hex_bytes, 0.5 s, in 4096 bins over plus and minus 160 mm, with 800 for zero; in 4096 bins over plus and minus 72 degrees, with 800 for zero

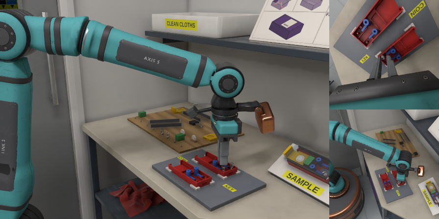R 154 420 846, 0 100 0, -7 0 100, 16. Camera 482, -1 31 95, 100 2 0

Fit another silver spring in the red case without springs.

A2DCB280D803803801CB8
